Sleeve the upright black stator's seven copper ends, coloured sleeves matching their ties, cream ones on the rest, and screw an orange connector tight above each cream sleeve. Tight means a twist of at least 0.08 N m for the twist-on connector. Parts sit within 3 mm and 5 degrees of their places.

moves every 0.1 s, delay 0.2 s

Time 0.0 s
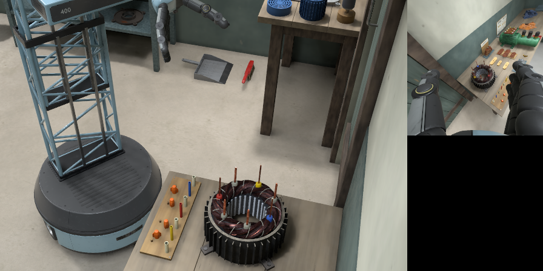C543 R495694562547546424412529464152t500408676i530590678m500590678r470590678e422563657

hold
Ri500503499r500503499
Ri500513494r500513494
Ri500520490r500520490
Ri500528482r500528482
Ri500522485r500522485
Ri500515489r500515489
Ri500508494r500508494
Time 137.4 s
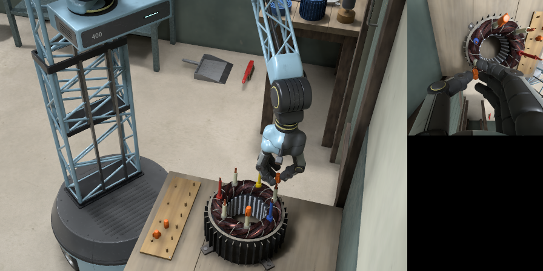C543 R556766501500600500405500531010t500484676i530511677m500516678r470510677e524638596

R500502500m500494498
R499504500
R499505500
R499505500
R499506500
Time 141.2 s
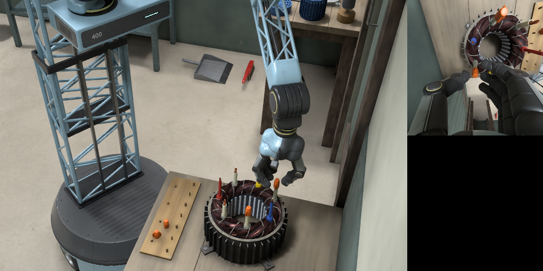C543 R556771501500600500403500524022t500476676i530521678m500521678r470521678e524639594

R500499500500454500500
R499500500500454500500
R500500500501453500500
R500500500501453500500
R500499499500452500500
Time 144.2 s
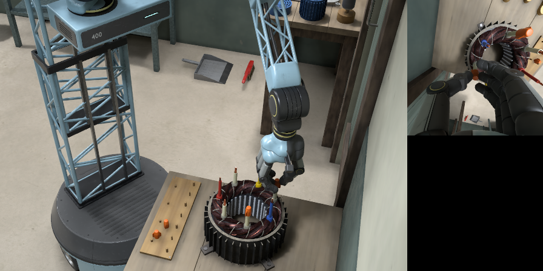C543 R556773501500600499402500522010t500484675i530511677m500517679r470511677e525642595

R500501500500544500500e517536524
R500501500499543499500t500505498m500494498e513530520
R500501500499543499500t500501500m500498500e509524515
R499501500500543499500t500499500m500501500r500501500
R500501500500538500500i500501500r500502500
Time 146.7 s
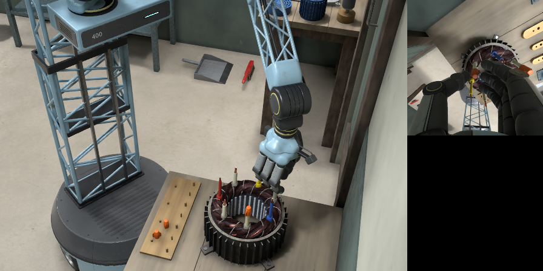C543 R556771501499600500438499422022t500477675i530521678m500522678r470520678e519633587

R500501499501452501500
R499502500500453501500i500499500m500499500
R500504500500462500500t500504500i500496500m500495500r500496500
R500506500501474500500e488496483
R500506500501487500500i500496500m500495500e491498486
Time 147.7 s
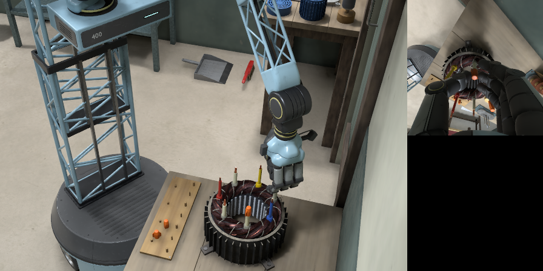C543 R556773501499600500535500406013t500480676i530516678m500516678r470516678e511627576

R500500500499530500500i500497499r500497499
R500500499499541500500m500496499
R500500499499546500500t500507498
R500500499499548499500i500499500m500495499r500499500
R501500499499549499500
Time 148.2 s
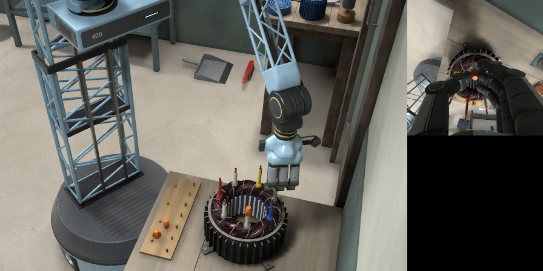C543 R555773501499600500491500400011t500482675i530513676m500516678r470513676e515630581

R500500499499549500500i500499500r500499500
R500500498500548500500t500507498i500499500m500494498
R500500498500548500500r500499500
R500500498499548500500i500499500
R500500498499547500500t500508497r500499500
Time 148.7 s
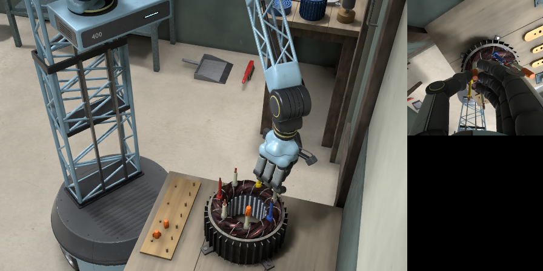C543 R555773501499600500418499443011t500482675i530512676m500516678r470512676e521636588

R500500499499546500500i500499500m500493498e512517515
R499500498499546500500r500499500
R499501499499546500500
R499500499499545500500i500499500m500492497
R499500499499545500500
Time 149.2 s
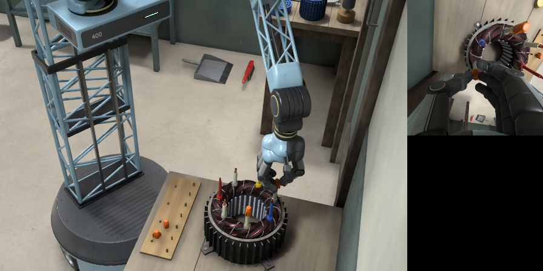C543 R556773501499600500403499523010t500483675i530511676m500517678r470511676e526644596

R499500499500545500500
R499501499500544500500t500505498m500493498
R499501499499544500500t500502499m500497499e508518512
R499500500499544500500t500499500i500501500m500499500e509521514
R499501501499539500500m500500499r500501500e508520513
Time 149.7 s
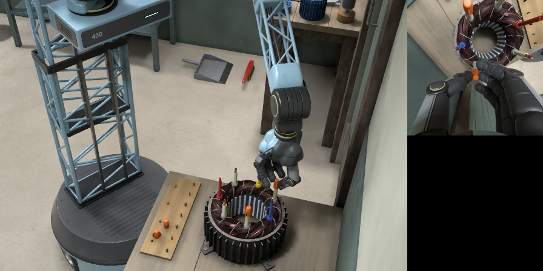C543 R555773501499600500457499590011t500484675i530510676m500518679r470511676e530651600

R500501500500529500500t500499500i500502500m500501500r500502500
R500498500t500499500i500502500
R500494500500496500500t500497500i500504500m500503500r500504500
R499492500500479500500t500495500i500504500m500504500r500504500
R499495500500467500500t500497500i500505501m500503500r500505501e498492498
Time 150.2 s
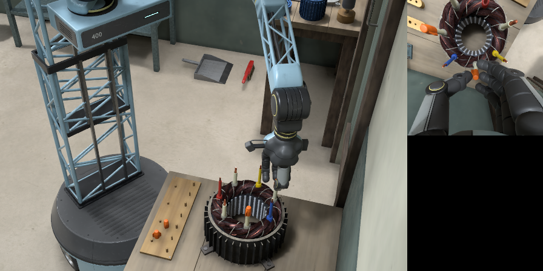C543 R555772501499600500494500600015t500481675i530513676m500519679r470513676e532656604

R500498500501460500500t500498500i500505501m500501500r500505501e497492496
R500500500501456500500t500499500i500505501r500504501
R500499499500455500500t500499501i500504501r500503501
R500499500500455500500r500502501
R500500500501456500500r500502501
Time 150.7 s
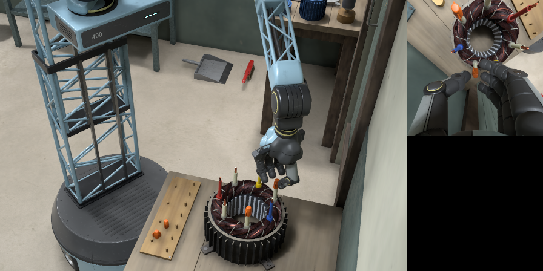C543 R555771501499600500430499571021t500478675i530519677m500522679r470519677e530650601

R500500500501456500500
R499500499500455500500
R500500500500455500500
R500499500500456500500
R500499500501456500500
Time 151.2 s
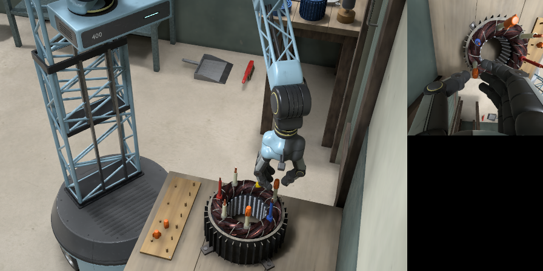C543 R555771501499600500400499498021t500477676i530520678m500522679r470521678e527644597

R499500500501455500500
R500499500500454500500
R500500500500454500500e493490491
R500499500501454500500
R499500500501453500500
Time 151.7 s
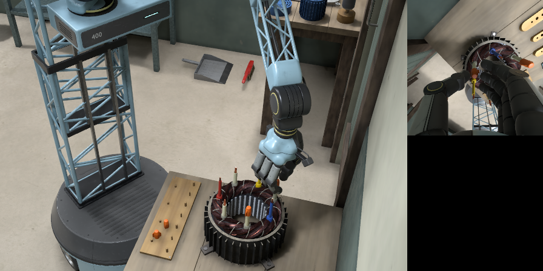C543 R556771501499600499434499425021t500477676i530520678m500522679r470521678e523637592

R499500499500453500500e487485483
R500501500500454500500
R500503500501460500500t500504500i500497500m500495500r500496500
R500506499501470500500t500506500i500496500m500494500r500495500
R500506500500482500500i500495500m500494500r500495500
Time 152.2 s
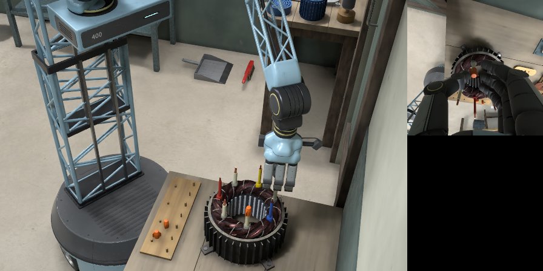C543 R555771501499600499503499400021t500477676i530520678m500522679r470521678e517631584

Rt500501500i500495500m500495500r500495500
R500501500t500503499i500501500m500499499r500499500
R500502499500500500500t500505497i500500499m500498498r500499499
Rt500509497i500499499m500496498r500498499
Rt500510496i500497498r500497498
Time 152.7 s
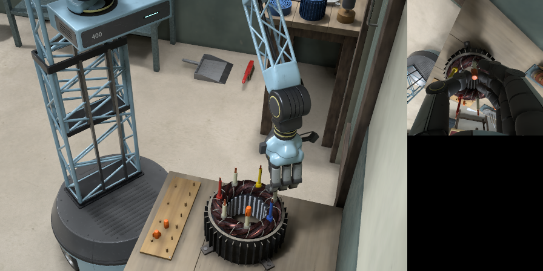C543 R555773501499600500526500403012t500481676i530516678m500516678r470515678e516631582

R500501499500510500500i500497499
R500501498500526500500m500495498
R500501498499540500500
R500500498499546500500
R500500498499548500500
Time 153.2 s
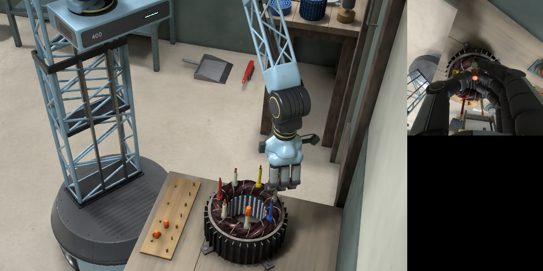C543 R555773501499600500503500400010t500482675i530513676m500516678r470512676e518633585

R500501498500548500500e513516516
R500500498500548499500
R500500498499548499500
R499500498499547500500
R499500498499546500500
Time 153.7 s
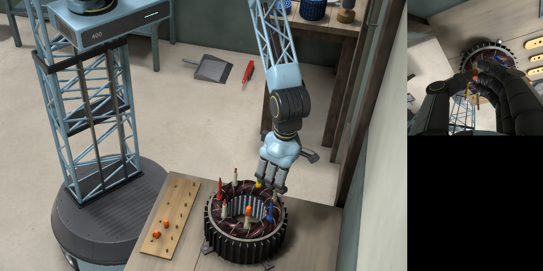C543 R555773501500600500427500432010t500483675i530513676m500516678r470512676e524640592

R500501498499546500500
R499500498500547500500m500494498
R499500498500546500500
R499500499499545500500t500507498m500493498
R499500499499545500500
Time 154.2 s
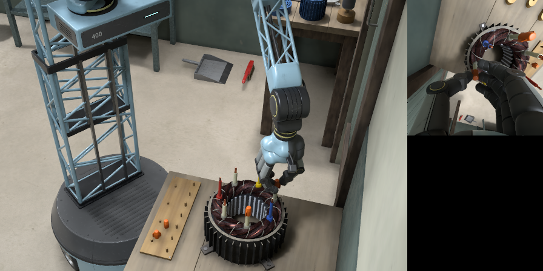C543 R556773501499600500401499515010t500483675i530513676m500517678r470512676e528647597

R499500499499545500500
R499501499500545499500
R498501500500544499500t500503499m500496499e507518511
R499500500500544500500t500499500m500499500
R499501500499543500500i500501500m500501500r500501500
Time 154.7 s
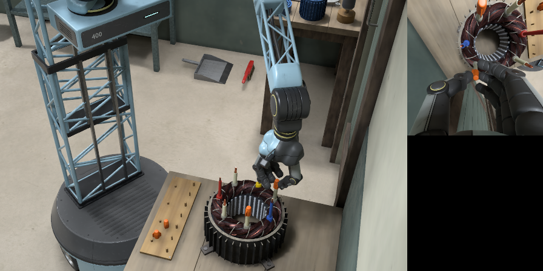C543 R555773501500600500436500577010t500484675i530513676m500517678r470512676e531653602

R499501499499536500500t500499500
R500500500500525500500t500499500i500502500m500501500r500502500
R500496500500506500500t500498500i500502500m500501500r500502500
R500492500500489500500t500496499i500503500m500503499r500504500
R499492500500473500500r500503500e494480491
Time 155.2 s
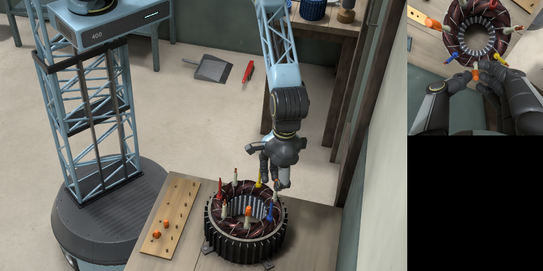C543 R555773501499600499489500599015t500481676i530514676m500519678r470514676e532657605

R500497500501462500500t500497500i500503501m500502500r500504501e491476487
R500499499501457500500i500503501r500504501
R500500499500456500500i500504502
R500499500500455500500t500499501i500503501m500499500r500503501
R500499500500455500500
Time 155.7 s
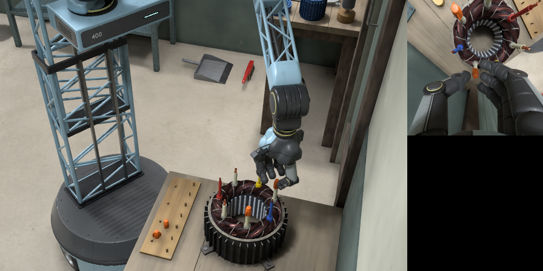C543 R555771501500600500437500578021t500478675i530518677m500522678r470518677e529648600

R500500499500455500500
R500500501500455500500i500501500
R500499500500456501500
R499499500500456501500
R500500499501454500500
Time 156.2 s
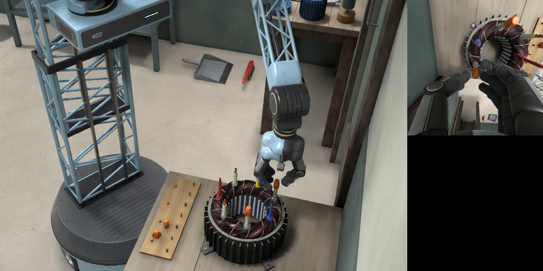C543 R555771501500600500400500506021t500477676i530520678m500521678r470520678e526642596

R500500500501454500500
R499500500500454500500
R500499501500454500500
R500499500500453500500
R500499499501453500500
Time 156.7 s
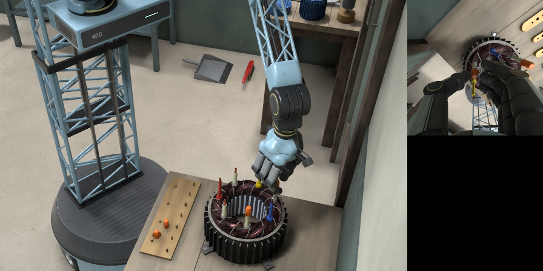C543 R555771501499600499434499425021t500477676i530521678m500521678r470520678e521635589

R499501499501453501500e486487482
R500501500500453501500
R500502500500456500500t500503500i500498500m500498500r500499500
R499505500501466500500t500505500i500495500m500495500r500496500
R500507500501478500500t500505500e490497484
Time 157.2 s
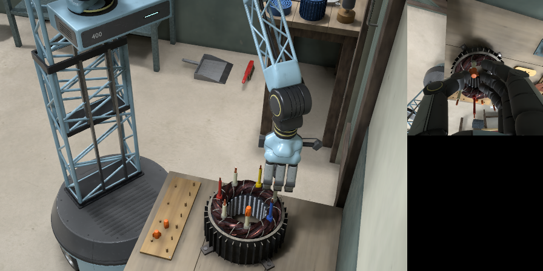C543 R555772501499600499506499400021t500477676i530521678m500521678r470520678e515629581

R500504500500489500500t500505500i500495500m500495500r500496500e492497489
Rt500500499i500496500m500496500r500496500
Rt500503499i500500499m500499500r500501500
R500501499t500507497i500499499m500498499r500499499
Rt500511496i500498499m500497498r500498499
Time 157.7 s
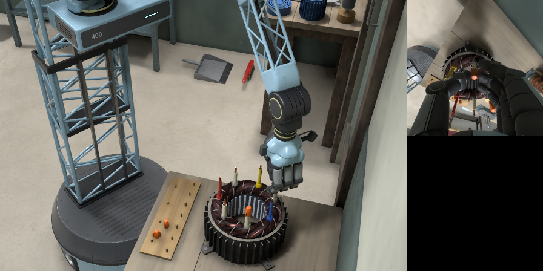C543 R555773501499600499534500406013t500480676i530515678m500516678r470515678e512628577

R500500499500501500500t500511496i500497499m500497498
R500500499500513500500t500511496i500497499m500496498r500497499
R500500498500529500500m500495498
R500500499499542499500t500511496i500498499m500494498r500498499
R500499498499548499500
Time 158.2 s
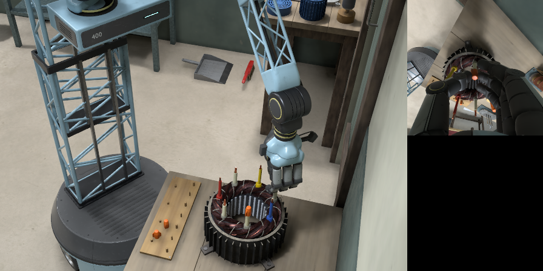C543 R555774501499600500515500401011t500482676i530512676m500516678r470513676e513630579

R500499498499549500500i500499500
R500500498499549500500
R500500498499549500500e515515520
R499500498499548499500
R499500498499548500500i500499500m500493498
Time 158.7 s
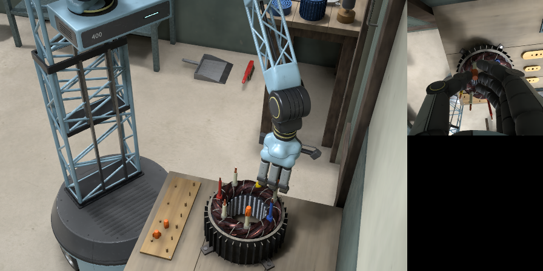C543 R555774502499600500441499419010t500483675i530511676m500516678r470512676e520635587

R499500498499548500500r500499500
R499500498499547500500
R499500498499546500500
R499500499499546500500m500492497
R499500499499546499500
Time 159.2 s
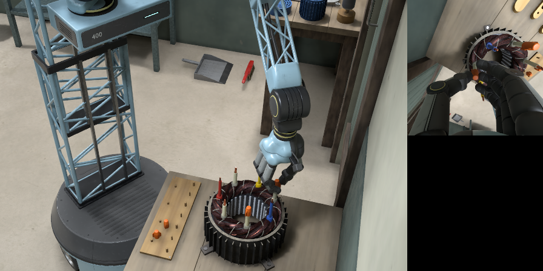C543 R555774502499600499400499490010t500483675i530510676m500517678r470511676e525642594

R498500499499546499500e510518514
R498500499500547500500m500491497e515532522
R498500499500546500500t500507498m500494498e519548528
R499500500499545500500t500502499m500498500e515543524
R499500500499545500500t500499500m500501500e508527515
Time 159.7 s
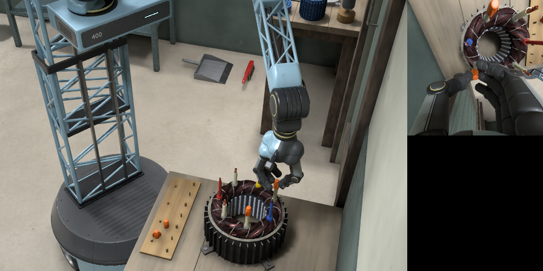C543 R555774501499600500431500572010t500483675i530510676m500517678r470511676e532656604

R499500500500539500500i500501500r500501500e505521508
R499500500500529500500t500499500i500502500m500501500r500502500
R500498501m500501500
R500493500500497500500t500497500i500504500m500504500r500504500
R500492500500480500500t500496499i500504500e497484497
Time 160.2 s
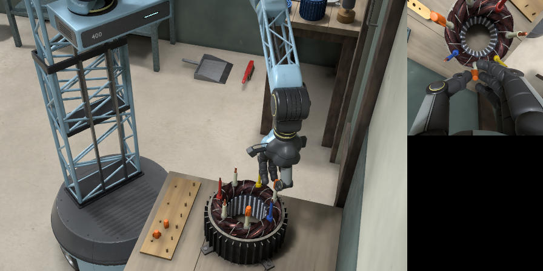C543 R555774501498600500481500598014t500481676i530511676m500518678r470512676e535665608

R500495500500467500500i500504501m500502500r500503501e496481495
R499498500500459500500t500498500i500505501r500504501e496483494
R499500499501456500500i500505502r500504502e491472485
R499500499501456500500i500505501r500504501e483455473
R499498498500456500500r500503501e481456473
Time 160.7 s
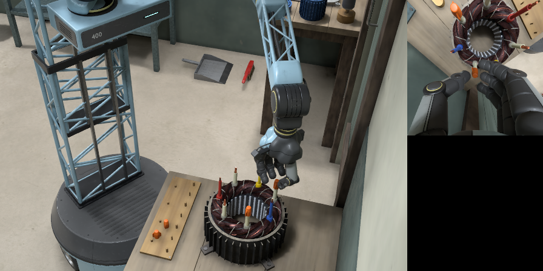C543 R555772501499600499437500578021t500477675i530517677m500521678r470517677e532656605

R500498499500455500500
R501499501500455501500
R501500501500456501500
R500500500501456500500
R499499499501455500500
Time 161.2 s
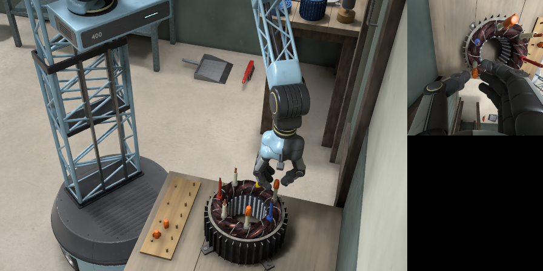C543 R555772501499600499400499499021t500477676i530521678m500521678r470520678e525641596

R499500499500454500500
R500500500500454500500
R499500500501454501500
R500499499501453501500
R500499499501452500500
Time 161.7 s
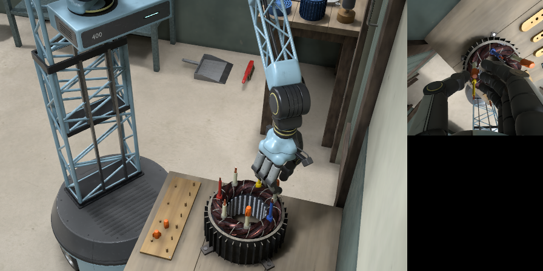C543 R555772501499600499427499431021t500477676i530521678m500521678r470520678e520635589

R500500500501452500500
R499500500500452500500
R500502500500452500500t500501500m500499500
R500505500501461500500t500504500i500496500m500495500r500496500e486493479
R499509500501473501500t500505500e481493471
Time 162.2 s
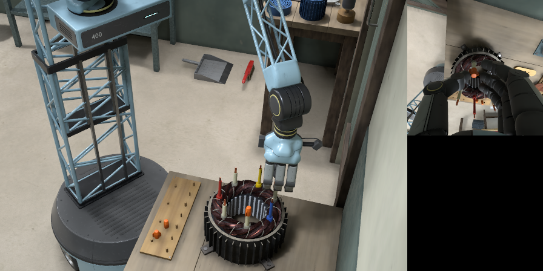C543 R555772501499600499506499400021t500477676i530521678m500521678r470520678e514629581

R499508499500486500500i500496500m500495500e483494476
Rt500499500i500496500m500495500r500496500e491497488
Rt500499500i500496500r500496500
R501501500500500500500t500505499i500499500m500498499r500499500
Rt500510497i500499499m500497498r500499499
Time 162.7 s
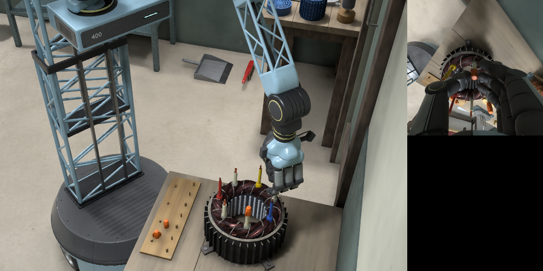C543 R555774501499600499540500408014t500479676i530515678m500515679r470515678e508627572

R500500500500501500500t500514495i500497498m500496497r500497498
R500500500500514500500t500512495
R500500499500529500500t500512496i500497499m500493498
R501500499499542500500t500511496m500492498
R501500499499548499500t500510496
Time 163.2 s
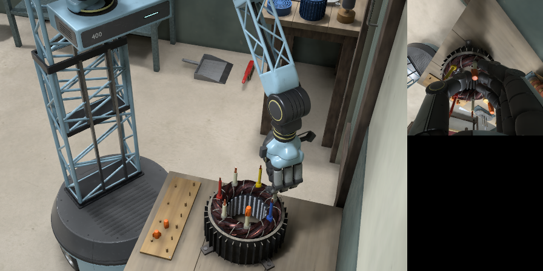C543 R555775502499600500528500404011t500482675i530512676m500517678r470512676e510628574

R501500499499550499500
R501500499499550499500
R500500499499550500500
R500500499500550500500
R500500498500550500500m500491497r500499500
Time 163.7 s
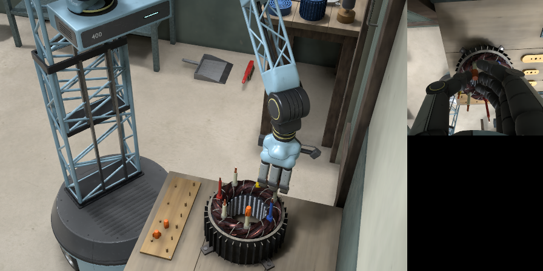C543 R555775502500600500447499415011t500482675i530511676m500517678r470511676e517632583

R500500499499548500500
R500500499499547500500
R500500499499547499500
R500500499499547499500e512515516
R500500499499546500500
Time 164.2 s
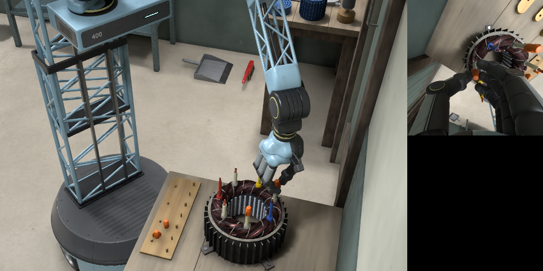C543 R555775502499600500401499486011t500483675i530511676m500517679r470511676e523639590

R500500499499546500500
R499500500500545500500
R499500500500545500500
R500500500499544500500
R500500500499544500500t500509497
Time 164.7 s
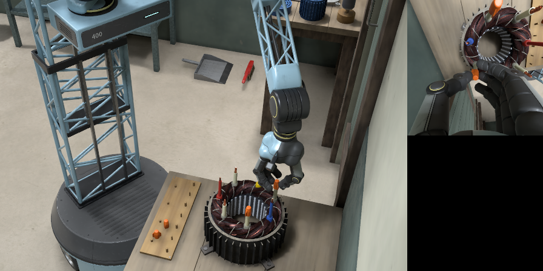C543 R556775502499600500423500564011t500483675i530511676m500517678r470510676e528646597

R500500500500544499500m500490496
R500500500500544499500
R499500500500545500500
R500501501499544500500
R500500501499543500500
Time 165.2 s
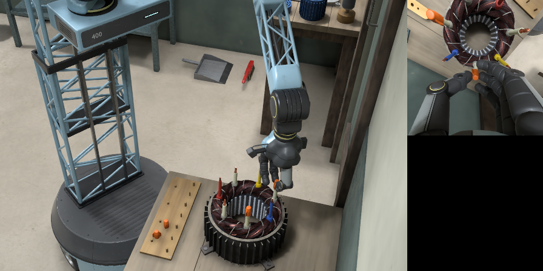C543 R556775501499600500502501600011t500483675i530511676m500517678r470510676e531653601

R500500501500543500500
R500501500500543499500
R500501501500543499500
R500500501500542500500
R501501501500542500500
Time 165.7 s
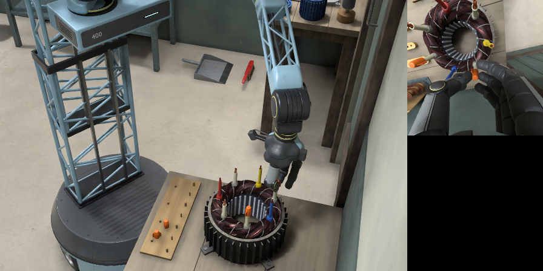C543 R556775501499600499572501569011t500483676i530511676m500517678r470510676e533658604

R501501501500542500500
R501500501500543499500
R501501501500543499500
R501501501500540500500e503514507
R501500501500532500500
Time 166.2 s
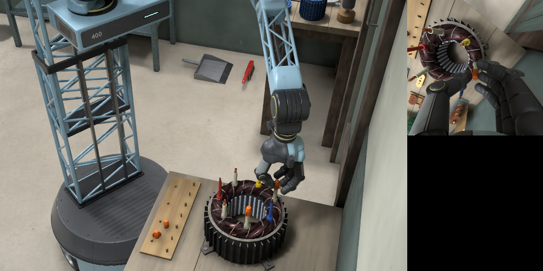C543 R555775501499600500600501499011t500482676i530511676m500517678r470510676e534663606

R502501501500524500500
R502500500500520499500
R502500500499518499500
R502501501499518500500e502507504
R502501501500519500500
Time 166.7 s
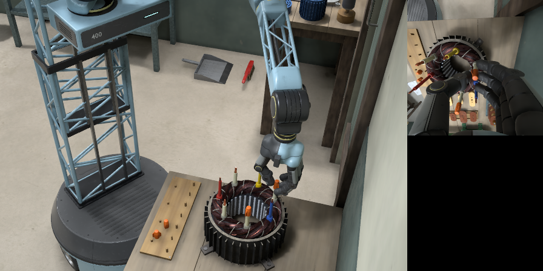C543 R555775501499600500590501457011t500482676i530511676m500517678r470510676e535667608

R502501500500519499500
R501500500500518499500
R501500500500513500500
R502501500500509500500
R502501500500507500500
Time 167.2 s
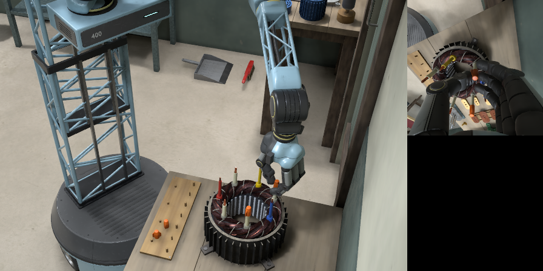C543 R555775501499600500572500430011t500482676i530511676m500517678r470510676e535669609

R502500500500506500500
R500500500500500500500
hold
R500500500500498500500
hold
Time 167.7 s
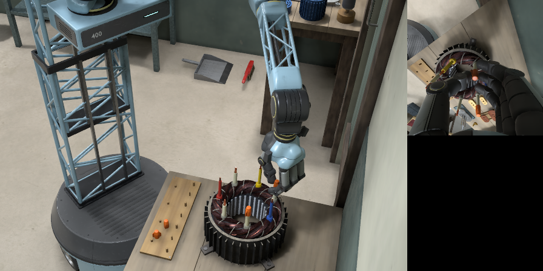C543 R555775501499600500567501426011t500483676i530511676m500517678r470510676e535669609

hold
Rt500508497m500491497
R501498500t500503499m500496499
R501497500t500499500m500501500
R500494500i500501500r500501500
R500488500500499500500t500499500i500502500r500502500
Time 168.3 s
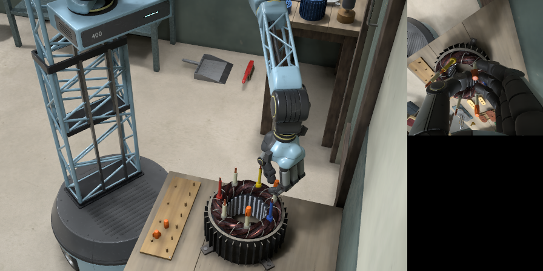C543 R555775501499600500567501426014t500481676i530511676m500518679r470510676e535669609

R498482500500496500500m500501500
R488479500500485500500t500498500i500504501m500503500r500504501
R476479500500474500500t500494500i500508501m500506500r500509501
R466483500500469500500i500509502m500504500r500509502e493463497
R462489500500468500500r500508502e491461493
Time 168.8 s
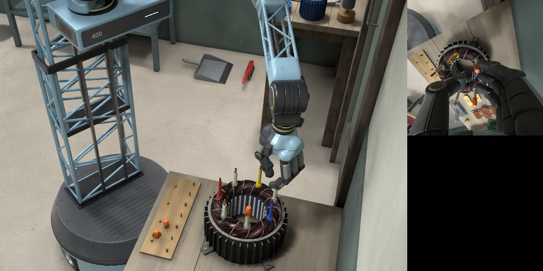C543 R551766501499600499581500441018t500479676i530515676m500520678r470515676e534661611

R461493500501467500500i500504501
R461496501500467501500
R461497501500467501500r500501500
R461498501500467501500i500501500
R460498500500467501500
